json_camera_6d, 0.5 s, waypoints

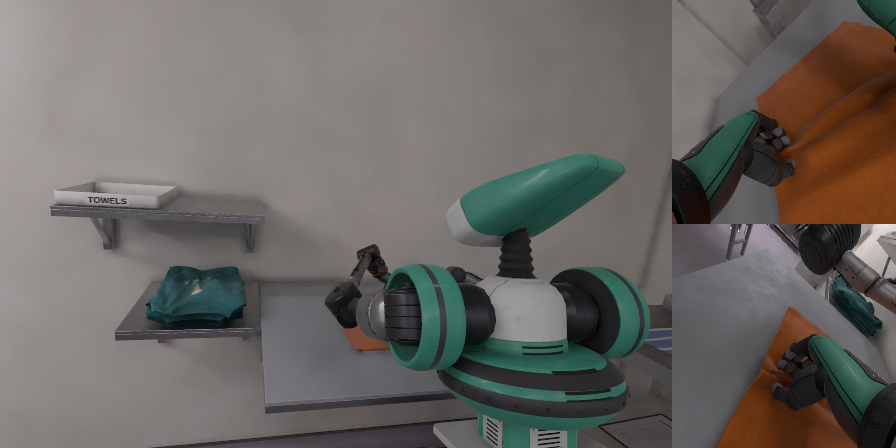R 243 341 1101, -10 98 17, -97 -6 -24, 26, tips 15 28 123, 21 69 125, 4 70 125, -12 66 121, -28 68 109. L 202 298 1304, -7 98 20, -97 -3 -22, 25, tips 15 -28 123, 21 -68 125, 4 -69 125, -13 -66 122, -28 -68 109. Base. Camera 1354, 9 -98 -19
{"right": {"position": [0.243, 0.341, 1.101], "rotation": [0.223, 0.191, -0.956, -0.970, -0.057, -0.238], "gripper": 0.026, "thumb": [0.015, 0.028, 0.123], "index": [0.021, 0.069, 0.125], "middle": [0.004, 0.070, 0.125], "ring": [-0.012, 0.066, 0.121], "little": [-0.028, 0.068, 0.109]}, "left": {"position": [0.202, 0.298, 1.304], "rotation": [0.213, 0.210, -0.954, -0.974, -0.027, -0.223], "gripper": 0.025, "thumb": [0.015, -0.028, 0.123], "index": [0.021, -0.068, 0.125], "middle": [0.004, -0.069, 0.125], "ring": [-0.013, -0.066, 0.122], "little": [-0.028, -0.068, 0.109]}, "base": [0.000, 0.000, 0.000]}

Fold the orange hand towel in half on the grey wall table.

{"right": {"position": [0.244, 0.346, 1.103], "rotation": [0.224, 0.185, -0.957, -0.970, -0.050, -0.237], "gripper": 0.032, "thumb": [0.015, 0.025, 0.124], "index": [0.021, 0.070, 0.126], "middle": [0.004, 0.071, 0.125], "ring": [-0.012, 0.069, 0.122], "little": [-0.028, 0.070, 0.109]}, "left": {"position": [0.201, 0.303, 1.306], "rotation": [0.213, 0.206, -0.955, -0.974, -0.032, -0.224], "gripper": 0.032, "thumb": [0.015, -0.025, 0.124], "index": [0.021, -0.070, 0.125], "middle": [0.004, -0.070, 0.126], "ring": [-0.013, -0.069, 0.122], "little": [-0.028, -0.071, 0.109]}, "base": [0.000, 0.000, 0.000]}
